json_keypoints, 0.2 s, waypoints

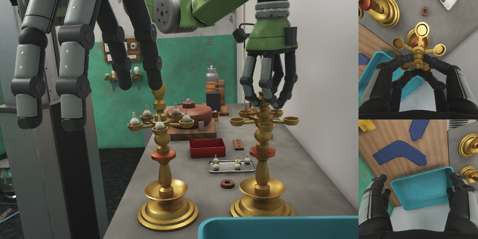R 385 -513 342, 0 0 -100, 0 100 0, 126, tips 18 -74 147, 18 74 147, -18 74 147, -18 -74 147. L 513 -135 251, 0 0 -100, 60 80 0, 17, tips 18 16 145, 18 -17 145, -18 -4 146, -18 4 145. Base. Camera 540 -766 391, -31 91 -27, 95 31 -6
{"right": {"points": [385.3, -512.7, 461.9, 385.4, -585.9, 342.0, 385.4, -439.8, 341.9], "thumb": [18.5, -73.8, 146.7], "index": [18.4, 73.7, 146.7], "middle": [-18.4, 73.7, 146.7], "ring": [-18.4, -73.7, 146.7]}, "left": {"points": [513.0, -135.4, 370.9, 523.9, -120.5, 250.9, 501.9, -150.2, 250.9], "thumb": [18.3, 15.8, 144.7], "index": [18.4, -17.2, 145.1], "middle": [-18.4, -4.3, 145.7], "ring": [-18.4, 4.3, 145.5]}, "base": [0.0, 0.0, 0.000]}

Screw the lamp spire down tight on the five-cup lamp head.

{"right": {"points": [385.4, -512.8, 461.9, 385.5, -586.0, 342.0, 385.5, -439.9, 341.8]}, "left": {"points": [510.1, -139.2, 370.0, 518.6, -132.3, 250.0, 501.2, -145.7, 250.0], "thumb": [18.0, -24.5, 115.2], "index": [18.4, 37.8, 97.1], "middle": [-18.4, 47.3, 87.1], "ring": [-18.4, -47.3, 86.9]}, "base": [0.1, 0.0, 0.000]}
